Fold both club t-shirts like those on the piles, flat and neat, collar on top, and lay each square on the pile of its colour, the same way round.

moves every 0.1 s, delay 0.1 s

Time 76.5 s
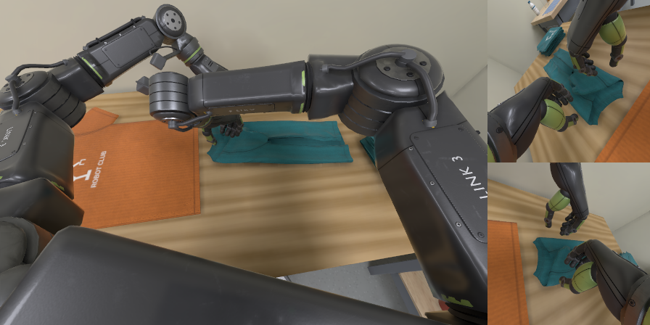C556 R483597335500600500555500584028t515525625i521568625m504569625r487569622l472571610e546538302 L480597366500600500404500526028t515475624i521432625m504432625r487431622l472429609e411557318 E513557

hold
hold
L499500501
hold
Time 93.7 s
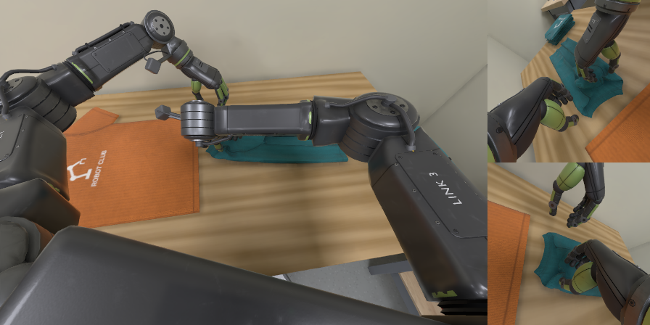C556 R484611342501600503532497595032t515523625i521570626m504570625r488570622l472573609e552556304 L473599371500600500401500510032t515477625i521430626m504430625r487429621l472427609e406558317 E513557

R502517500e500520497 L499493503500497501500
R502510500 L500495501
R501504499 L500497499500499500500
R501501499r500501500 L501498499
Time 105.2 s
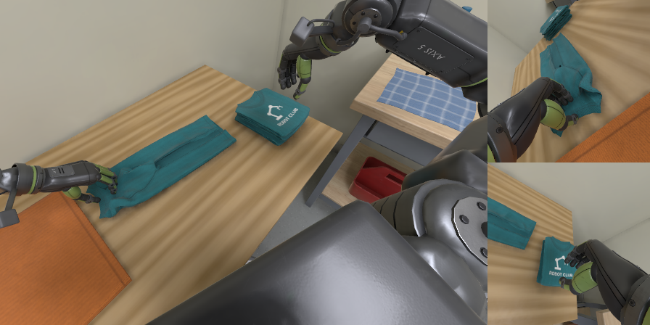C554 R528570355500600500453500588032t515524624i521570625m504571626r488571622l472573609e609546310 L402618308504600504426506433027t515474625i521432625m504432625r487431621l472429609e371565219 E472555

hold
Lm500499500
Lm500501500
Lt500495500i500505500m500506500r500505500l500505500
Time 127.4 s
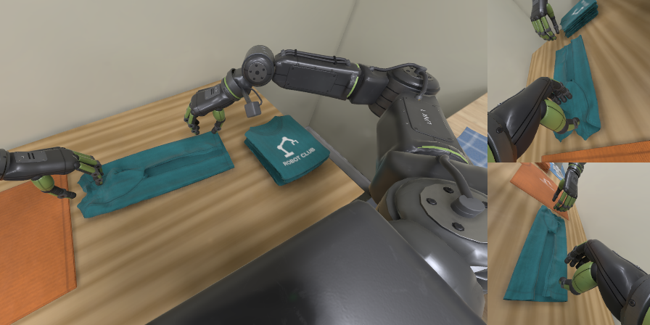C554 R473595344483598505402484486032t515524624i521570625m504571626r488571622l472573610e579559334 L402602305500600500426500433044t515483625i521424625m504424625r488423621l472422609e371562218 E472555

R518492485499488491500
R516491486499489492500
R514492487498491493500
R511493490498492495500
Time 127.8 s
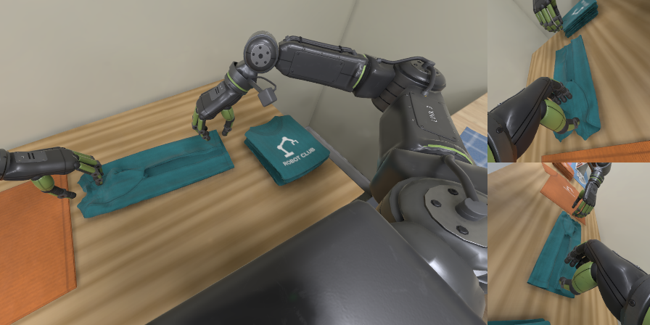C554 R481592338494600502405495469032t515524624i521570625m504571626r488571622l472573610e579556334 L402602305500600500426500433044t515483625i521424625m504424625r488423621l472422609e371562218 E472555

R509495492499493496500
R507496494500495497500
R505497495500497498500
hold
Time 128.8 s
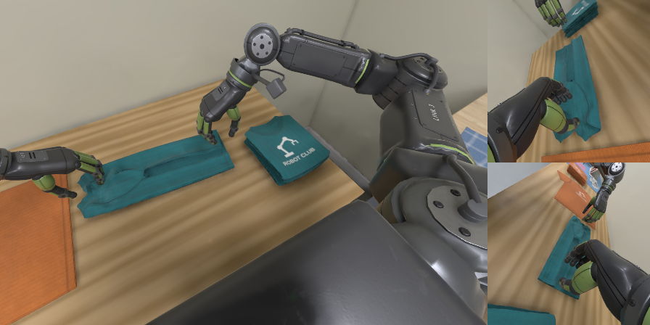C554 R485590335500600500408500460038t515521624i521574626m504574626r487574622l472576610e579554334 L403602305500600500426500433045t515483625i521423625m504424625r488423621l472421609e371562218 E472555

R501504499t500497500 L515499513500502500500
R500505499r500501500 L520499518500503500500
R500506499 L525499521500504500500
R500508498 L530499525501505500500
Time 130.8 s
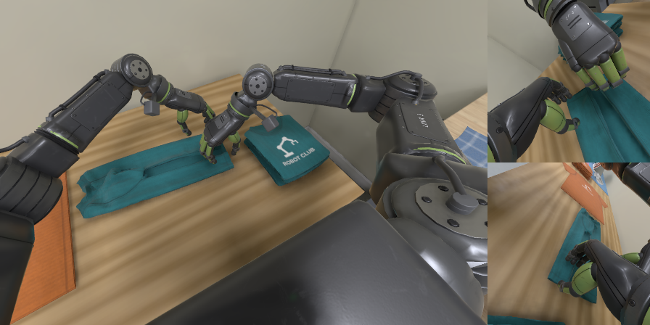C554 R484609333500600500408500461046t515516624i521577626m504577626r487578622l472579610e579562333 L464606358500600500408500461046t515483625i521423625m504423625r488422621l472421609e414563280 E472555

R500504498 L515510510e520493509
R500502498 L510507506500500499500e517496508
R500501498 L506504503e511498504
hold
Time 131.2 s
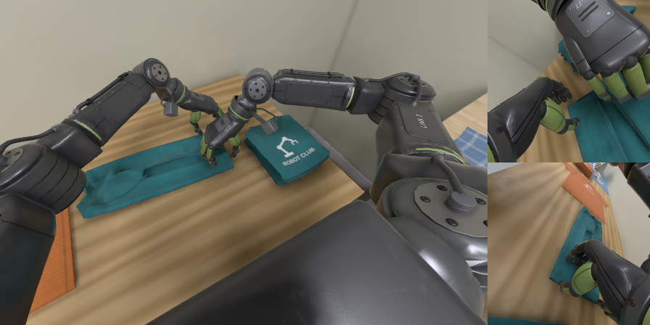C554 R484611332500600500408500461046t515516624i521577626m504577626r487578622l472579610e579563332 L470610362500600499408500460046t515483625i521423625m504423625r488422621l472421609e423561284 E472555

hold
hold
hold
hold
R499501499 L500500499
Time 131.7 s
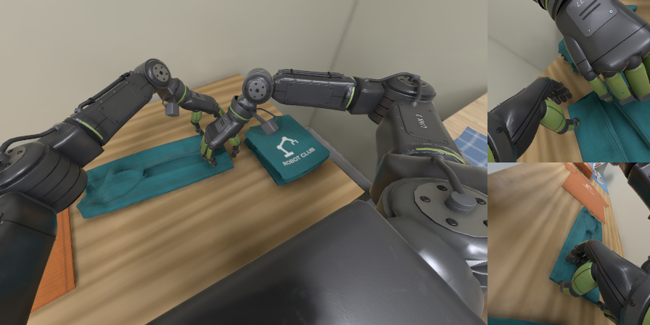C554 R484611332500600500408500461046t515516624i521577626m504577626r487578622l472579610e579563332 L470610362500600500408500460046t515483625i521423625m504423625r488422621l472421609e424560285 E472555

R499503499499500501500 L500502500500500501500
R500506499499500502500 L500505500500500502500
R501507499 L500508500499500502500
R501509499500500502500 L500509501499500502500
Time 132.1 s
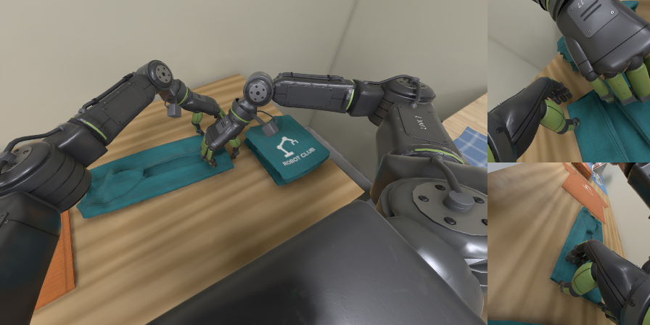C554 R484613332498600499408498461046t515516624i521577626m504577626r487578622l472579610e580564332 L470612363498600499408498460046t515483625i521423625m504423625r488422621l472421609e425561285 E472555

R500509499499500503500 L500509501499500502500
R500509499 L500509501499500503500
R500509499499500502500 L500509500
R500507498 L500506500500500502500
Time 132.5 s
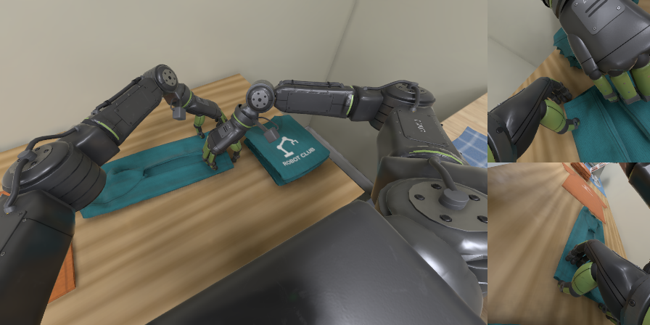C554 R484617332495600498408495461046t515516624i521577626m504577626r487578622l472579610e581566331 L470617364495600497408494460046t515483625i521423625m504423625r488422621l472421609e430562286 E472555

R500504499500500501500 L500504499
L500501499
hold
hold
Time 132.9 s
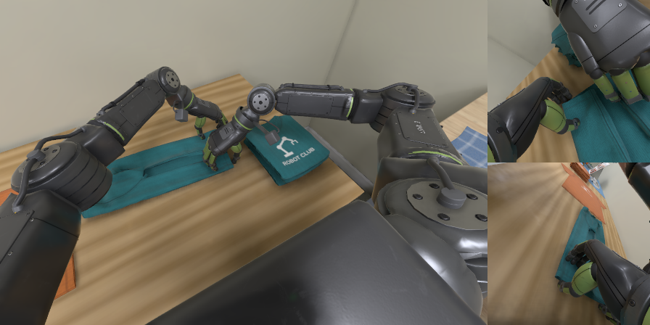C554 R484618333493600498408493461046t515516624i521577625m504577625r487578622l472579610e581567331 L470618365494600498408493460046t515484625i521423625m504423625r488422621l472421609e432562287 E472555

R498502498t500505500i500495500m500495500r500495500l500496500 L498501498499500501500t500494500i500504500m500505500r500505500l500505500
R497502498499499501500 L497501498i500505500
R497502497499499502500i500495500m500495500r500494500 L496501497500500502500i500505500l500505500
R497502497t500505500i500495500m500495500r500494500l500496500 L496501497500500502500t500495500i500505500m500505500r500505500l500505500
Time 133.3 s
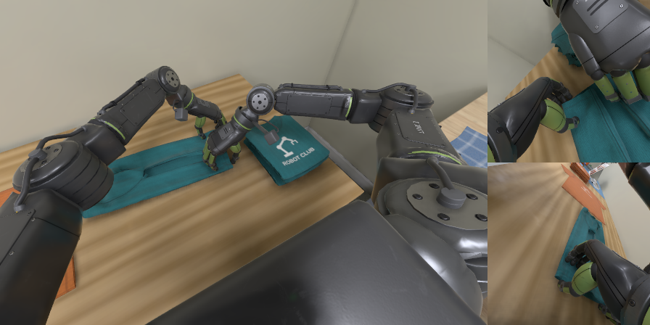C554 R483618333493600497409492460041t515517624i521573625m504573625r487574622l472576610e581567331 L470618365493600497409492460039t515480625i521425625m504427625r488426621l472425609e432562287 E472555

R496502497499500501500i500495500m500495500r500494500l500496500 L496501497t500495500i500505500l500505500
R496502497499500502500i500495500m500495500r500494500l500496500 L495502497499500502500t500495500m500505500r500504500l500505500
R496503497499500502500t500506500i500494500m500495500r500494500l500495500 L495502497t500495500i500505500m500505500r500504500l500505500
R497503497499500502500i500494500m500495500r500494500l500495500 L495502497499500502500t500495500i500505500m500505500r500504500l500505500
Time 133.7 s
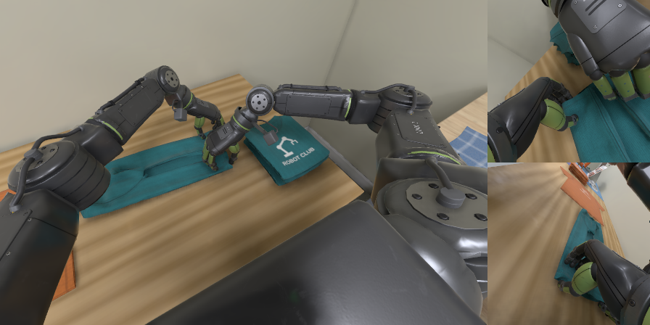C554 R482618332491600496409490460036t515517625i521568626m504568625r488566622l472571610e580568331 L469618364491600496409490461030t515475625i521429625m504432625r488431621l472431609e431562287 E472555

R496503497499500502500t500507500i500494500m500495500r500494500l500495500 L495502497499500502500t500494500i500505500m500505500r500504500l500505500
R496504496499500502500t500502500i500494500m500494500r500494500l500494500 L494502498499500502500t500494500i500506500m500505500r500504500l501505500
R496504496499500502500i500494500m500494500r500494500l500494500 L494502498499500502500t500494500i500506500m500505500r500504500l501505500
R496504496499500502500i500494500m500494500r500494499l500494500 L495502497499500502500t500494500i500506500m500505500r500504500l500505500
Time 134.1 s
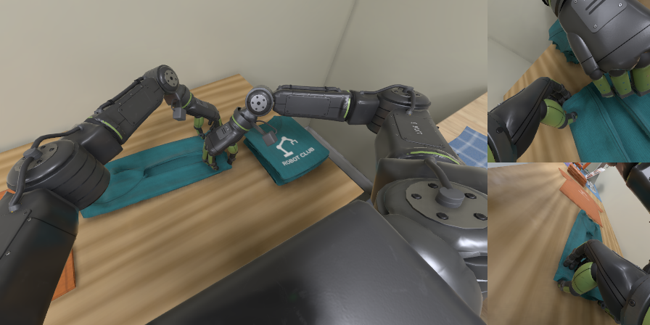C554 R481618332489599496409488461030t514516625i521561626m504562626r487559622l472564610e580568331 L467618364489599495409488461018t515469625i521434626m504438625r488436621l472437609e431562287 E472555

R496504497499500502500i500493500m500494500r500494499l501494500 L495502497500500502500t500494500i500506500m500505500r500504500l500505500
R496505497498500502500i500493499m500494499r500494500l501494500 L495502497500500502500t500494500i500506500m500505500r500504500l500505500
R496505496498499503500i500493499m500494499r500495500l500494500 L495502498499500502500t500493499i500506500m500505500r500504500l500505500
R496505496i500493499m500494500r500495500l500494500 L495502498499500502500t500493499i500507499m500506499r500504500l500505500
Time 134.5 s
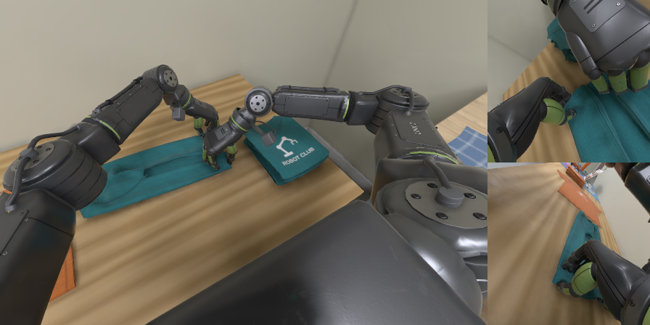C554 R479618331488599495409487461027t515512625i521553626m504555625r487552622l473557610e579568331 L466618363487599495409486461007t515463625i521440626m504443626r488441621l472443609e430561287 E472555

Rm500495500r500496500l500494500 Lt500492499i500508499m500507499r500504500l500505500
Ri500496499m500495500l500495499 Lt500497499i500508499m500507499r500504500l500505500
Rt501519498i500497499m500498499 Lt500495499i499503499m501503499r500507500l500503500
Rt502533494i499490496m501495497 Lt502480493i499510496m501506497r500508500l500502500
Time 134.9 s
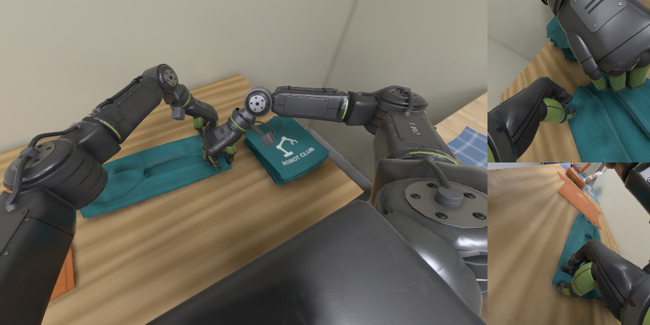C554 R479617331487599495409486461022t515512625i521548625m504549626r487547622l472550609e579569331 L465618363486599494409485461005t515464626i522443627m503447627r488446621l472449609e431561287 E472555

Rt504544487i498484492m501491495 Lt504466486i498516493m501509495
Rt504537486i498483491m501489495 Lt505459479i498521490m501512493
Rt504534487
Rt504534486
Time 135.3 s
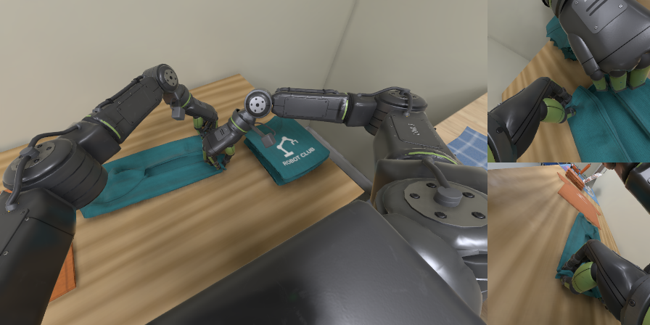C554 R479618331486599494409485460003t515529623i521546624m505547625r487547622l472549609e580569331 L465618363486599494409485461002t515461625i524444626m503445627r488453621l472450609e431561287 E472555

Li494519492
Rt504535486 Li493518492
hold
Li502521491
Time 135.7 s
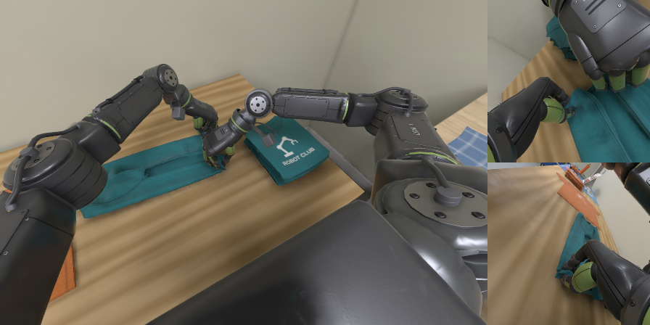C554 R479618331485599494410484461003t515529624i520547624m506547625r487547622l472549609e580569331 L465618363486599494409485461001t513461625i516444626m503445626r488453621l472450609e431561287 E472555

Rt504534485
R500503497
R499501497500500499500 L498500498
R499498497500500498500 L498496497500500499500
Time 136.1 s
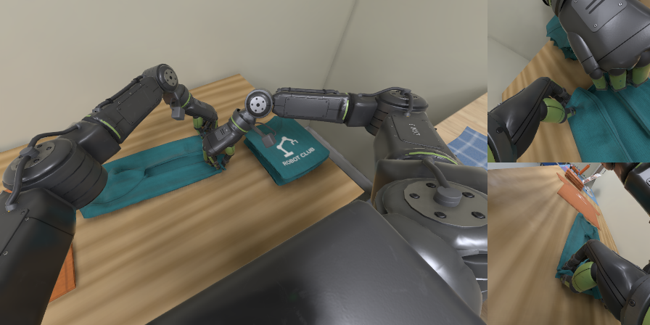C554 R479618331485599494409484461002t515530624i521547624m506547625r487547622l472549609e580569331 L465618363486599494409485461001t515461625i522444626m504445626r488453621l472450609e431561287 E472555

R497492496500500497500e496493504 L496491496501500497500
R495486496501500496500t504534485e493490506 L495485496502500496500
R493481496502500495500m499489494e491490507 L493481496503500495500
R493480495503500495500e488488508 L493479496503500495500
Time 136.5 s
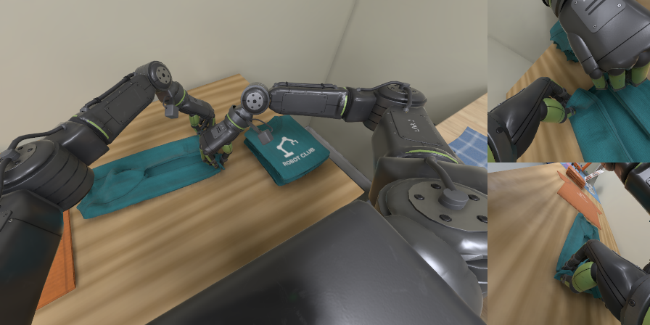C554 R478614330490599495409489460002t515530624i521547624m506548626r487547622l472549609e578567332 L464614362490599496409489461001t515461625i522444626m504445626r488453621l472450609e426560286 E472555

R493480495503500495500e486488508 L492480496502500495500
R492480496502500494500 L492480495502500494500
R491480496502500494500 L491480495502500494500
R490481495502500495500 L490482495502500495500
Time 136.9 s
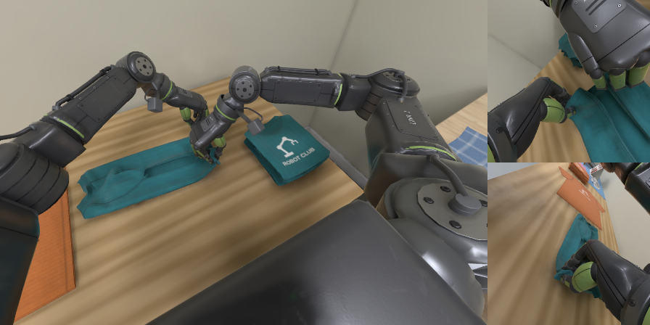C554 R475606328498600499408498460002t515530624i521547624m504548626r487547622l472549609e573562335 L461606360498600499408498460001t515460625i522444626m504445626r488453621l472450609e418559283 E472555

R490482494502500495500t505534485 L491483495502500495500
R491484495502500495500 L492484495502500495500
R493488496502500497500 L493488496502500496500e491496497
R496492497501500498500 L495493497
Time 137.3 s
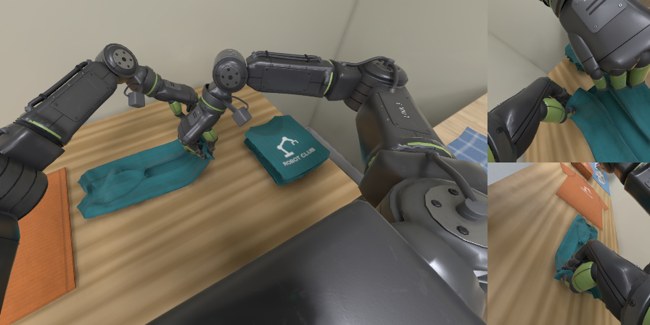C554 R472599327505600502409506460002t515530624i521547624m504548626r487547622l472549609e566558338 L458599359505600502408506461001t515460625i522444626m503445627r488453621l472450609e412558280 E472555

R498496498 L499496498500500499500
hold
hold
R500499499
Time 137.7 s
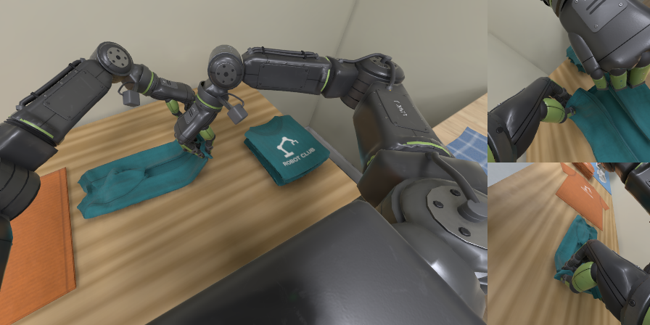C554 R471598327507600502409507460002t515530624i521547624m504548626r487547622l472549609e563557339 L457598359506600503408507461001t515460625i522444626m503445627r488453621l472450609e410557279 E472555

R500498499501500500500 L499499498
R498495498501500499500 L497495497501500499500
R494491496501500497500 L494491496501500497500
R489485494502501495500 L489485495502500495500
R485480493503501493500 L486480493503500493500
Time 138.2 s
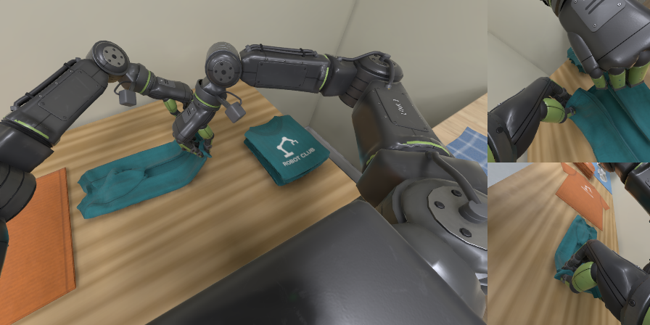C554 R470596326508600503409509460002t515530624i521547624m504548626r487547622l472549609e561555339 L456596358508600503409509461001t515460625i522444626m503445627r488453621l472450609e409557278 E472555

R483478492504500492500 L482478491504500492500
R482479491504500492500 L481480491504500492500
R481482490504500492500 L480482491503500492500
R480485490504500492500 L481484490503500491500
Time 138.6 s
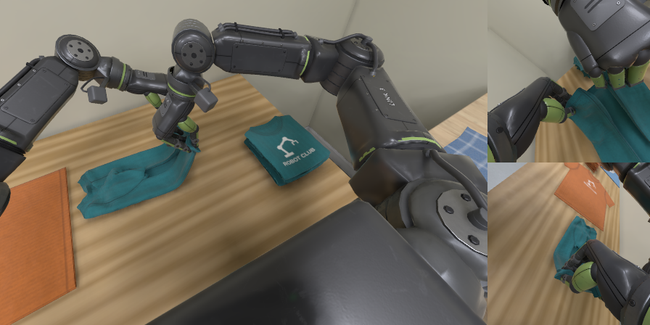C554 R464588324519598508410521461002t515530624i521547624m504547626r487547622l472549609e549548341 L450588356519598509410521461001t515460625i523444626m503444627r488453621l472450609e402558273 E472555

R479487490504500492500 L480487490504500491500
R480489490503500492500e466483495 L480490491503500492500
R485493492503500494500 L485493493502500494500
R491496495502500496500 L491496495502500496500
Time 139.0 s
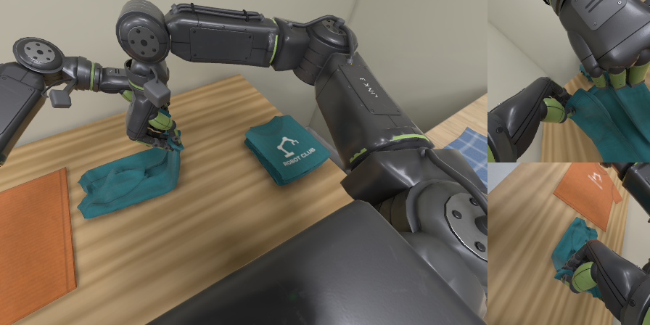C554 R456583320531594513414534463002t515530624i521547624m504547626r487547622l472549609e534541340 L442583352531594513414534463001t515460625i523444626m503444627r488453621l472450609e395561268 E472555

R497498498 L497498497
R500498499
hold
hold
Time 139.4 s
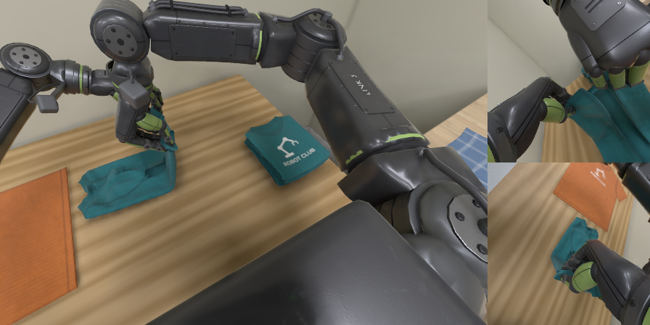C554 R453582319535593515415538463002t515530624i521547624m504547626r487547622l472549609e529539339 L440582351535593515415538463001t515460625i523444626m503444627r488453621l472450609e394562266 E472555

hold
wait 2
R502499500
hold
hold
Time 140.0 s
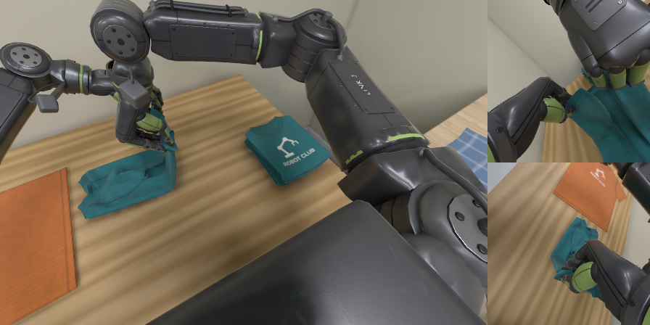C554 R453582319534593515415537463002t515530624i521547624m504547626r487547622l472549609e529539339 L440582351535593515415538463001t515460625i523444626m503444627r488453621l472450609e394562266 E472555

hold
B500504500
B501515500
L499499498 B502529500
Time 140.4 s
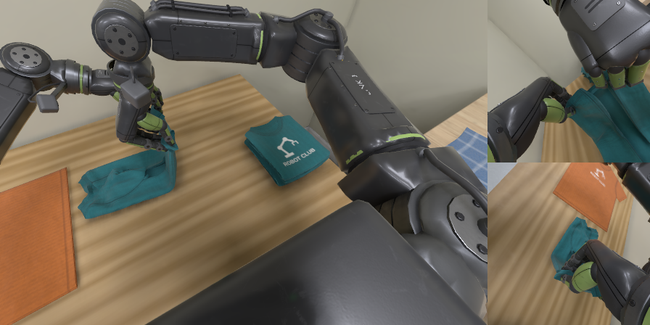C554 R453582319534593515415537463002t515530624i521547624m504547626r487547622l472549609e529539339 L439582351534593515415537463001t515460625i523444626m503444627r488453621l472450609e393562265 E472555

B503542501
B504550501
B504552501
B504547500
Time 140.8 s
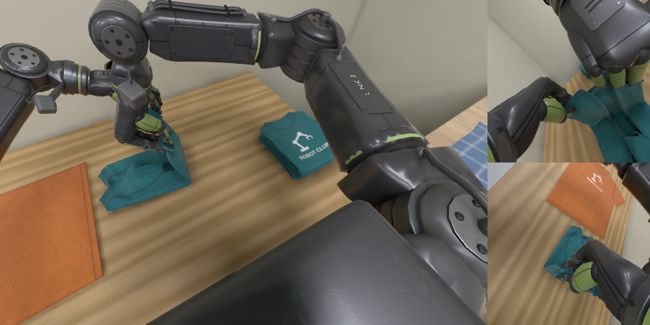C554 R453582319534593515415537463002t515530624i521547624m504547626r487547622l472549609e528539339 L439582351534593515415538463001t515460625i523444626m503444627r488453621l472450609e393563265 E472555

B503537500
B502523500
hold
hold
